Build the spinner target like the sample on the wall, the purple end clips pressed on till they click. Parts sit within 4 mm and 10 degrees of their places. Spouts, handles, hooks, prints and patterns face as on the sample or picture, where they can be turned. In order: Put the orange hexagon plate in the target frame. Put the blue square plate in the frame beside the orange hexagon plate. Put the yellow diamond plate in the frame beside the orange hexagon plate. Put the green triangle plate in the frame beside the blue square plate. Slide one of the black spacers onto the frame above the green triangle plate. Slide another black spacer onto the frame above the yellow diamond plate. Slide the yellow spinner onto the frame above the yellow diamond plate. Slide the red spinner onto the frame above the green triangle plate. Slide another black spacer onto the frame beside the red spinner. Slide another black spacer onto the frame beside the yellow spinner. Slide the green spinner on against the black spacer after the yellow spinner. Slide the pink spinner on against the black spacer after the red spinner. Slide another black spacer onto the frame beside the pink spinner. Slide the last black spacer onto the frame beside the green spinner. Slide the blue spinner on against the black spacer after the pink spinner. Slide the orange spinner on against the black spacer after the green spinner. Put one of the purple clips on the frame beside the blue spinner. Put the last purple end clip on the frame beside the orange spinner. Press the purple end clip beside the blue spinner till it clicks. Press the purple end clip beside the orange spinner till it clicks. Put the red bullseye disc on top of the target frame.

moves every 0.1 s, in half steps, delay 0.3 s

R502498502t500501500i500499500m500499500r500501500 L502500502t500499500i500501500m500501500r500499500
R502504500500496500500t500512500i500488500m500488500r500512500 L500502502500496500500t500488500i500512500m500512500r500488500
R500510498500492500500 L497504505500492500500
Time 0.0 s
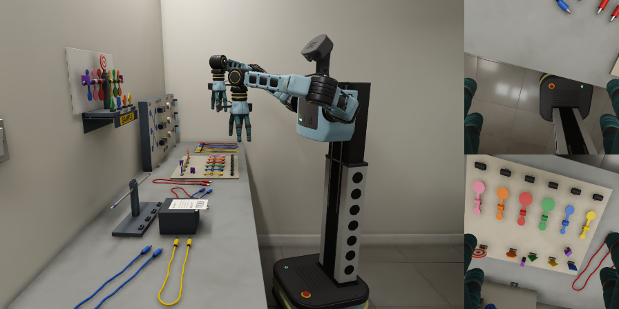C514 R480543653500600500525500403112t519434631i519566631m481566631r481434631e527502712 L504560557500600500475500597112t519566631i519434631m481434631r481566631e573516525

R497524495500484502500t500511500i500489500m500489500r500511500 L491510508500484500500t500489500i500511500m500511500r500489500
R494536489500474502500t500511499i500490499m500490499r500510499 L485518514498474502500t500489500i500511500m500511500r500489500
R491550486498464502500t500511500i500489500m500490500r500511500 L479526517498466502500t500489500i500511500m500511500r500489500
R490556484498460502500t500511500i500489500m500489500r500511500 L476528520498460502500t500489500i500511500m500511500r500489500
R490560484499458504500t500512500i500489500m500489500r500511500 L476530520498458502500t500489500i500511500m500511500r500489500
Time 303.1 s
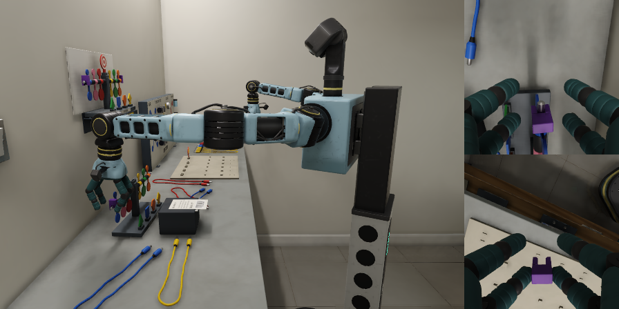C514 R523572675499600500543500409027t519479631i519522631m481516633r481485633e593530643 L414588456489599505401489506039t519527631i519472631m481472631r481528631e494532431

L497518497498502498500
L492532491493502495500
L492552490492502493500
L494568491
L497574495497500497500
L499568496
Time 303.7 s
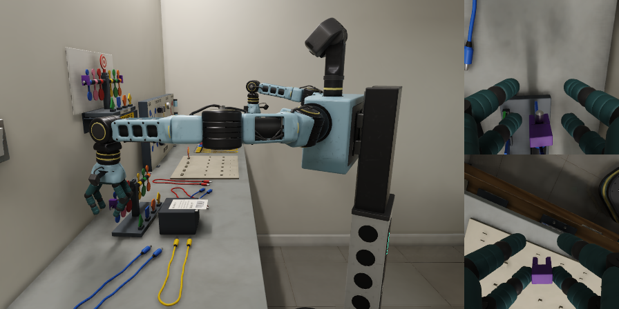C514 R524572675499600500543500409027t519479631i519522631m481516633r481485633e593530643 L413593455492600502401492507039t519527631i519472631m481473631r481527631e492533434

L502554500498500500500
L502538502
L501526506
L502522508
L500524508
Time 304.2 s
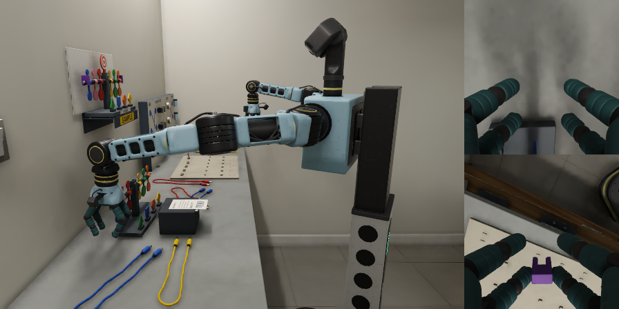C514 R523572675499600500543500409027t519479631i519522631m481516633r481485633e593530643 L412608454493600501401493508039t519527631i519472631m481473631r481527631e489538438

L499526506
L499526506
hold
hold
hold
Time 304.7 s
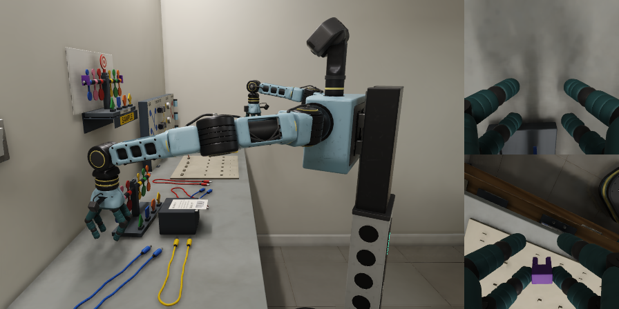C514 R524572674499600500543501410027t519479631i519522631m481516633r481485633e593530643 L412608455493600504400493507039t519527631i519472631m481473631r481527631e489538439

hold
R500500492 L498520502t500506500i500494500m500494500r500506500
R502500483498500500500 L500514500
R505500476497500503500 L502500498i500495500r500505500
R505500476 L501480496
L501452496
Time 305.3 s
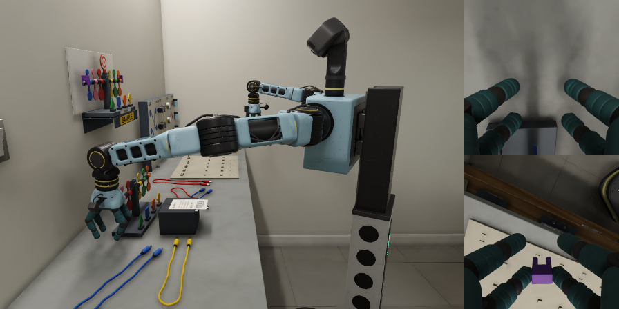C514 R524572674499600500543501410027t519479631i519522631m481516633r481485633e594530643 L412608455494600505400493507044t519530631i519470631m481471631r481530631e489539439

R507498492498500500500 L503422497
L508398498e507464492
L510388500e503462497
L519392514
L533406532
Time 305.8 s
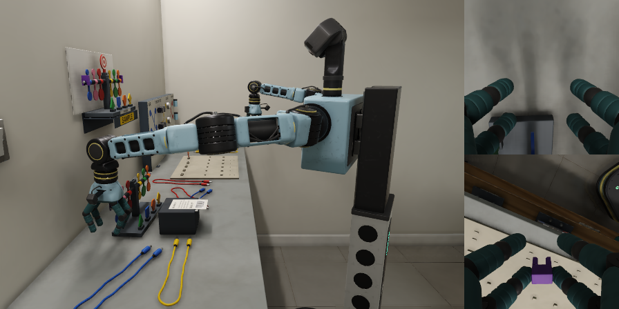C514 R525573671498600498542499409027t519479631i519522631m481516633r481485633e597531644 L412600455493600501401493508050t519533631i519467631m481467631r481533631e490535436

L553424554
L570440571
L581450581
L586456586
L588464587
